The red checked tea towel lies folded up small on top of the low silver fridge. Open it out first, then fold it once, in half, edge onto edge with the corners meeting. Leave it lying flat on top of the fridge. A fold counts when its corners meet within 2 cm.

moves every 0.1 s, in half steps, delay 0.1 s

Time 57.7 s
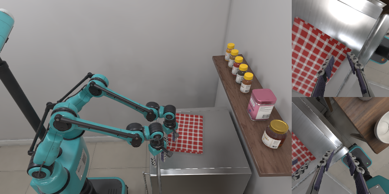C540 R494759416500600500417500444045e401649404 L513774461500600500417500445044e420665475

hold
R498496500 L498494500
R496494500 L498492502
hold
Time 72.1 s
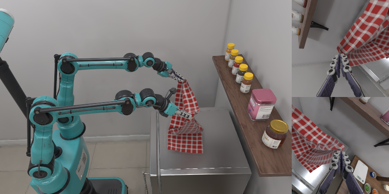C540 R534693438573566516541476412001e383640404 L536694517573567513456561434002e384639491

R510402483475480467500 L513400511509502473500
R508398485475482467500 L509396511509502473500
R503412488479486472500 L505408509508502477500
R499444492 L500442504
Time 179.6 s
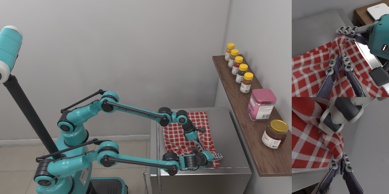C540 R582781432573555540554417515000e434713401 L560777445545584470471483406008e428696476

R498490498 L498490500
R502488498499502510500
R496484498
R486478495
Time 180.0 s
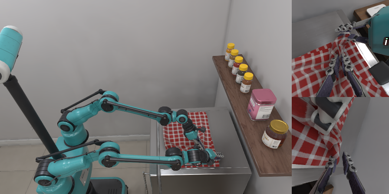C540 R582780432567564537564425515016e434715402 L560776445545584470471483406008e428696476

R479476492
R475476492
R477478492
R479480492
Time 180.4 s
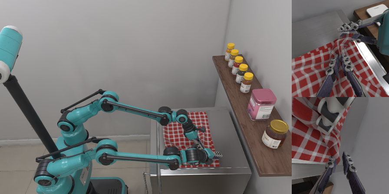C540 R578776430567564537564425515016e432710401 L560776445545584470471483406008e428696476

R485486492
hold
R496494500
hold
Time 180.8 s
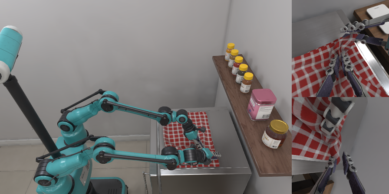C540 R576774429567564537564425515016e431705401 L560776445545584470471483406008e428696476

hold
R498496500
hold
R496498500500500500484
R494502499
R492504499
hold
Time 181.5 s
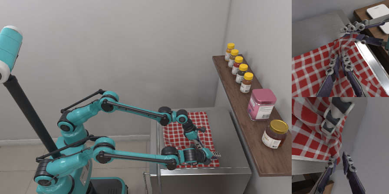C540 R576775429567564537564425515016e430705401 L560776445545584470471483406008e428696476

R500502500501500494500
R508506505504498482500 L498500500
R515512508507496473500 L498504500
R517516510509494467500 L498508498
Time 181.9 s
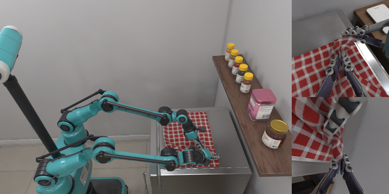C540 R576776430569561538561422515000e430705401 L560776445545584470471483406008e428696476

R517516508510494463500 L500510498
R518516506508494461500 L498510498
R514512503506494462500 L498510500
R512510503505496470500 L498508500
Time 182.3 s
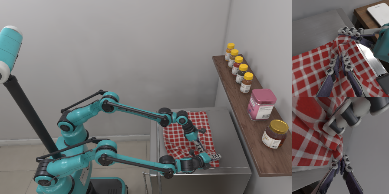C540 R580779431579543543542410512000e433710400 L560779444545584470471483406008e428697476

R506504501504498480500 L498506500
R504502498503500486500 L498504500
R502500498501500490500 L498502498500500500514
R502498498501500492500
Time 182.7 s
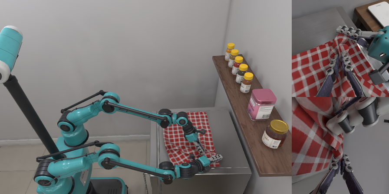C540 R582781431584529546528404510000e434716399 L560781444545584470471483406008e429698476

R503498494 L496488500500500498500
R507498491502500498500 L491472505
R509496487502500498500 L487458509502498498500
R511494485 L485454513
